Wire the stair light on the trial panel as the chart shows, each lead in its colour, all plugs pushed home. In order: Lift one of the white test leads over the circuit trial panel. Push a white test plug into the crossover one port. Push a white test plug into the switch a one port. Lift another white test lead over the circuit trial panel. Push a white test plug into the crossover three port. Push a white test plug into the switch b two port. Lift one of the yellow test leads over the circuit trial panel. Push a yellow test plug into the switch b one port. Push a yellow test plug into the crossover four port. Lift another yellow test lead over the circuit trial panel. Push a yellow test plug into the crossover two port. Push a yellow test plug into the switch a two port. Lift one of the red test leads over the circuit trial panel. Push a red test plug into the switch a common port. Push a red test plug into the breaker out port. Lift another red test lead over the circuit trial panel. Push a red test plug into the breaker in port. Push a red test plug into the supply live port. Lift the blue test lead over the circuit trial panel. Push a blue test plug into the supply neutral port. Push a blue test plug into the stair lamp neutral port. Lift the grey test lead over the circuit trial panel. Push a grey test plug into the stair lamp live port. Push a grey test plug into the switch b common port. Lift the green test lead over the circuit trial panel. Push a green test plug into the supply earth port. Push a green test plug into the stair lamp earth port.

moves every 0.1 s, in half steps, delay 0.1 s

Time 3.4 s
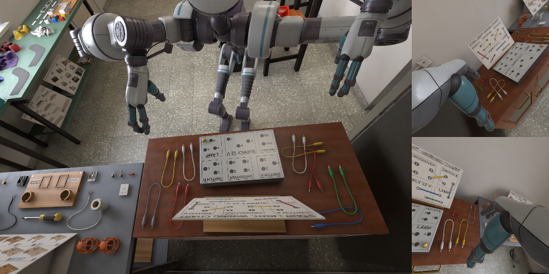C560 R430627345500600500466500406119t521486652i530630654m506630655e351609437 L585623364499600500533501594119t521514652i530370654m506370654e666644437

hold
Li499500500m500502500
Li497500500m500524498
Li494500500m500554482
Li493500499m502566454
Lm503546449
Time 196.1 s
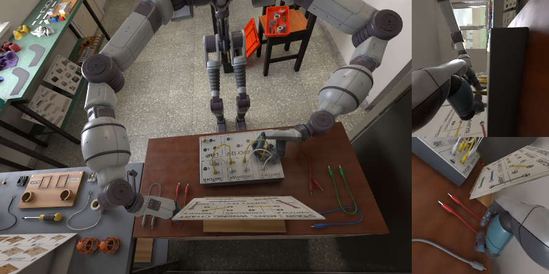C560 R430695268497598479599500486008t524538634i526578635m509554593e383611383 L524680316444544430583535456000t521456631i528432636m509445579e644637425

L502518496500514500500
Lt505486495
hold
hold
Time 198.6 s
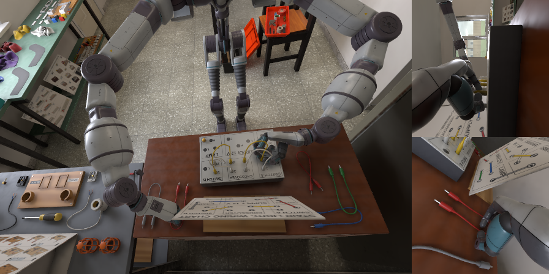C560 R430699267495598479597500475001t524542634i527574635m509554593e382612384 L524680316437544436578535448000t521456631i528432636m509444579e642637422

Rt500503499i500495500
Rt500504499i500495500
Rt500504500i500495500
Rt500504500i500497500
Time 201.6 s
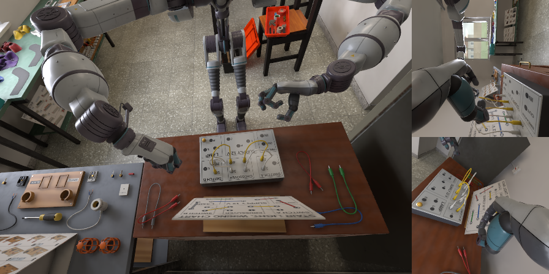C560 R443642301495598482596500472000t523550633i529563635m509556578e357576406 L534648350440546434580533450028t524476634i524408635m509446593e663614451

R560456579510504494500t502510495i501493496m500499504 L501444556500500498500
R564466579512504494500m500500499e498470514 L503450558502498498500
R566464577512504494500t502507496i501495497m500500497e504460510 L507444556500498496500
R570466578514504496500t502503498i501499499e510468500 L513446558500498496500
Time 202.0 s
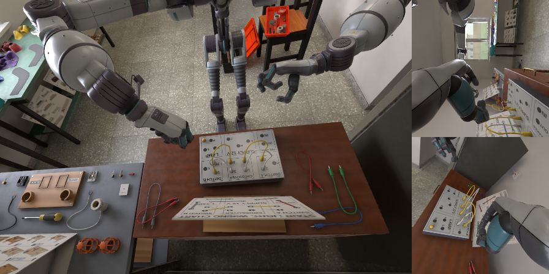C560 R455633318497599488595499469000t523550633i528564635m509555581e354570410 L534637362442547434581532451028t524476634i524408635m509446593e667606461

R574466576514502496500t501500499i500502500m500501498e510476496 L521444554500498496500
R576478574514500494500m500500502e516476490 L533454547500498494500
R580480570512496494500m500500505e518480486 L547464533498496490500
R583484560510492494500m500499505e527484477 L560484507498494488500
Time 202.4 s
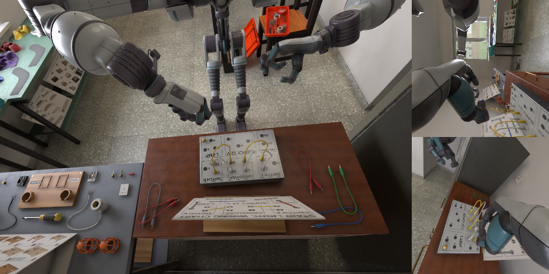C560 R470627334500600497595499467000t523549633i528566635m509556578e356564410 L539627374445550433584529453028t524476634i524408635m509446593e670599474

R587488550510488494500i501499500m500499504e535486467 L566506483498494488500
R589490536510484494500e545488457 L559522459496496490500
R592494522508480496500m500500502e557496445 L549532447496496490500
R592496506506476496500e565506437 L535538439498496490500
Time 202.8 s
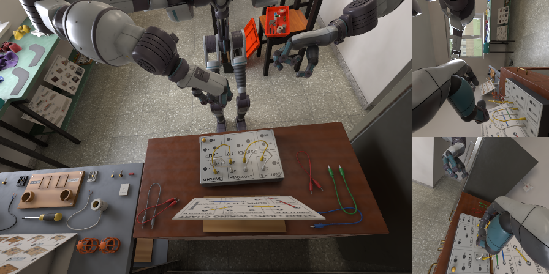C560 R488623346503600504597498475000t523549633i529566635m509554584e364560404 L551626372452552429587521456028t524476634i524408635m509446593e671596483

R592496494504472496500e571514434 L525540437498494492500
R592494480500468496500t501502499e586514430 L515542434498496492500
R591494466498468498500 L509542434496496492500
R589494452496468500500i500499499 L503540434496496494500
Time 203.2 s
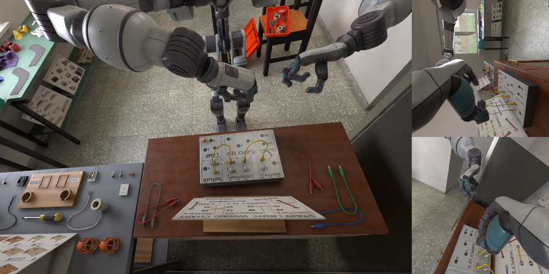C560 R507622345504600507600497494000t524549633i529566635m509555585e379562390 L557634359457554427590515458028t524476634i524408635m509446593e670599475

R583496444494468502500e605522436 L499542434498496494500
R575496442494470502500e603516446 L498542432498496494500
R565492443494472502500e597512456 L498540432496496494500
R555496449494476502500e587514466 L497542434e483518442
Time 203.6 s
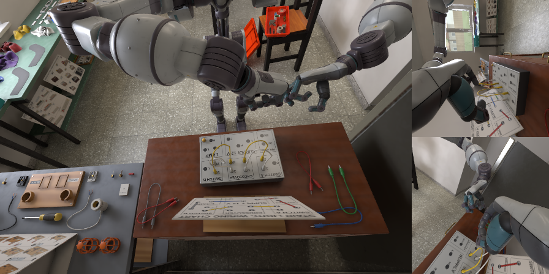C560 R525621334501600505598498517000t524549633i529566635m509555585e401566377 L558643345461554425591510459028t524476634i524408635m509446593e668604462

R547494455492480502500e577510474 L495540436496498496500
R537496463494486500500e560506481 L489538436496498496500
R529502469496488500500 L481544442498498496500
R521502476496492502500 L477536453
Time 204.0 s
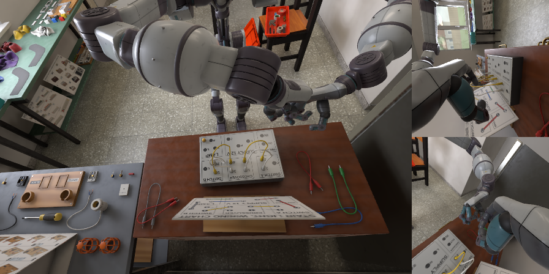C560 R535620325500600501595499532000t524549633i529566635m509555585e417568371 L557651331463553424592507460028t524476634i524408635m509446593e664608450

R516500484496494502500 L479522470
R508502494 L486512486500498498500
hold
hold
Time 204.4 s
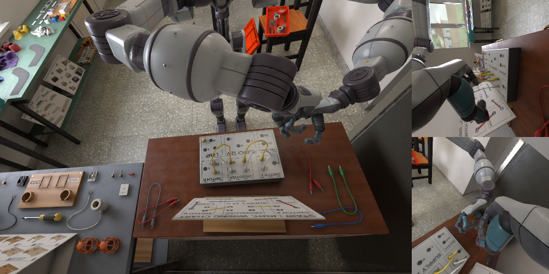C560 R538621321499600500593501537000t524549633i529566635m509555585e424570369 L553657323464554424592506461028t524476634i524408635m509446593e661611442

hold
R474508503500508500500
R446516509500516500500t500499500i499502501m500500502e430494518
R414522516500524498500t500493500i499508501m500500505e395494530
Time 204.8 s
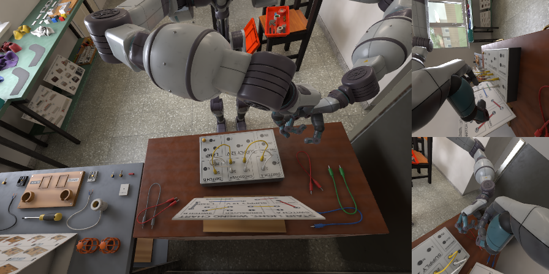C560 R537621321499600499594501535000t524549633i529566635m509555585e421570370 L553657323465554423592505461028t524476634i524408635m509446593e661611442

R395522522500528498500t500489502i498512501m499500507e383492539
R388522515500530498500t500490500i498510500e379496547
R388518508500530498500m500500503e389500550
R390520496502530500500e399504550
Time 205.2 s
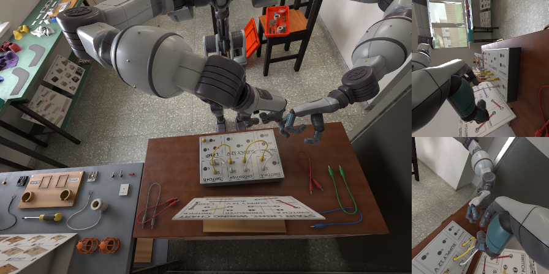C560 R517625324500600498599500517006t524540634i527577636m508554592e399568377 L553656323465554423592505461028t524476634i524408635m509446593e661611442

R390514484502532500500e411500552
R391508474500532500500t500501501e421500550
R391506470500530500500e429498550
R391502464500530500500e441498545
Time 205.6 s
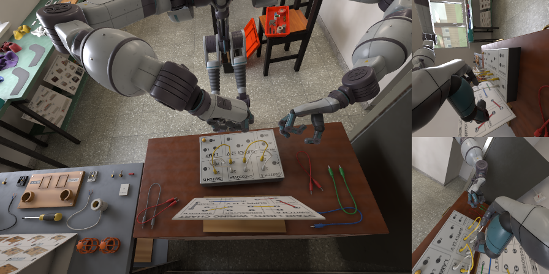C560 R494629322500600499600500494009t524537633i526579635m509554593e379568388 L553657323465554423592505461028t524476634i524408635m509446593e661611442

R395506460500530500500e445504543
R399514454500530500500e453510537
R401522450500528500500e461512531
R405540448500526500500e469518523
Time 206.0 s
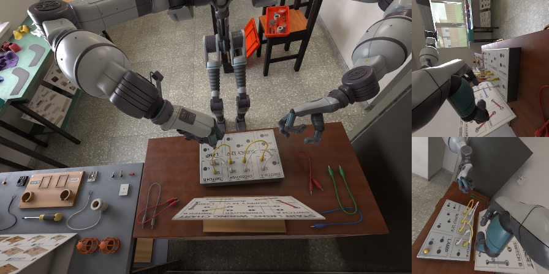C560 R472630313501600499596499472008t524538634i526579635m509554593e367569397 L553656323465553423592505461028t524476634i524408635m509446593e661611442

R413542444500526500500e476520517
R419554444500524502500e484522510
R425562444498522502500e490526504 L500500500
R431572444498520502500e496532496
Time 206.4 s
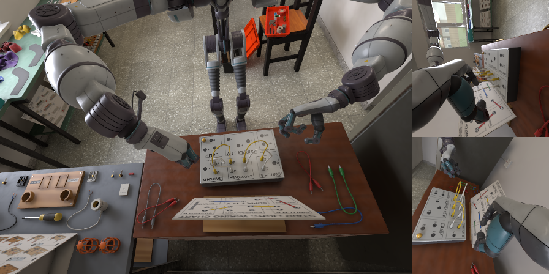C560 R454639302501600500589499455008t524539634i526579635m509554593e362574401 L553656323465554423592505461028t524476634i524408635m509446593e661611442

R437576445498518500500e500534492
R445582445498516500500e506538486
R447586445498516500500e510540482
R449586445498516500500e514544478
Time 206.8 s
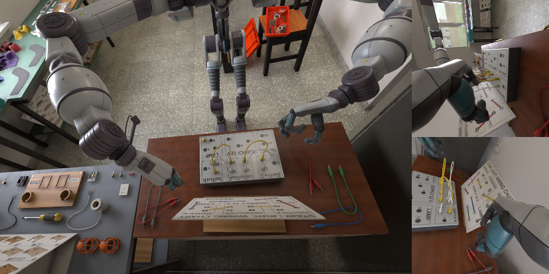C560 R440654291501600500583499444008t524539634i526579635m509554593e362581399 L553657323465554423592505461028t524476634i524408635m509446593e661611442

R451584445498516500500e519544476
R453586445498514502500e523546476
R457590449498514502500e525550475
R467600459498510500500e524556479
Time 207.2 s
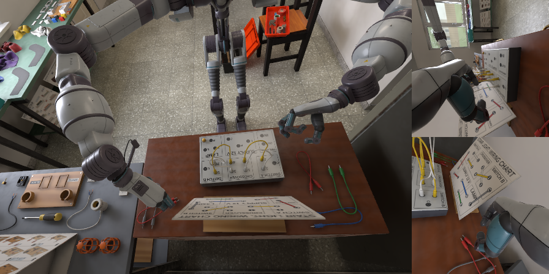C560 R429672279501600500576499435008t524539634i526579635m509554593e366590394 L553657323465554423592505461028t524476634i524408635m509446593e661611442

R479602472498508500500e524558479
R490586486e518546486
R500562496
R502530500
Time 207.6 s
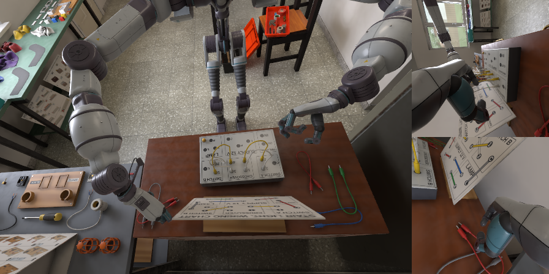C560 R424692273501600500572499431008t524539634i526579635m509554593e371601390 L553657323465554423592505461028t524476634i524408635m509446593e661611442

hold
R502502500
hold
hold
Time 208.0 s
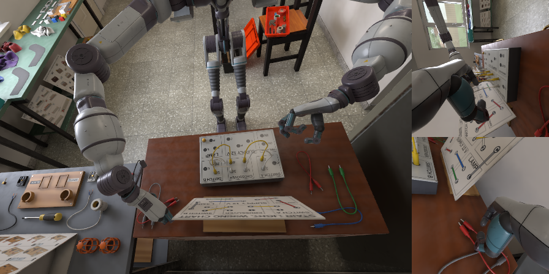C560 R424695273501600499572499431008t524539634i526579635m509554593e371604390 L553657323465554423592505461028t524476634i524408635m509446593e661611442

R500504502500506500500
R500508506500512502500
R498510508500514502500
R498508506500514502500
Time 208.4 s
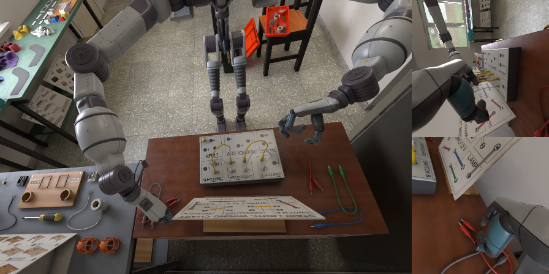C560 R424697273500600499569499428008t524539634i526579635m509554593e371603390 L553657323465554423592505461028t524476634i524408635m509446593e661611442

R498510504500512500500
R500512502
R500514500
R500512500
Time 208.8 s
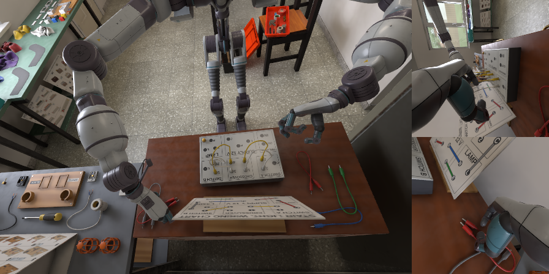C560 R424699274500600499563499423008t524539634i526579635m509554593e370601391 L553657323465554423592505461028t524476634i524408635m509446593e661611442

R500512500
R500500500t501500499
hold
hold
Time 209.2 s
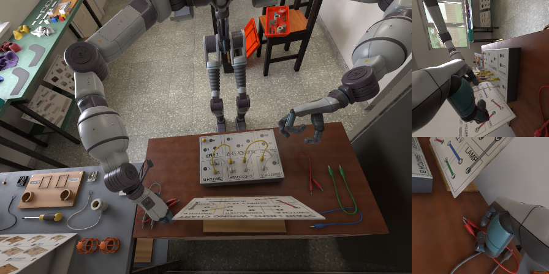C560 R424700274500600499563499423007t524539633i526579635m509554593e370602391 L553657324465554423592505461028t524476634i524408635m509446593e661611442

Rt500499500
hold
hold
hold
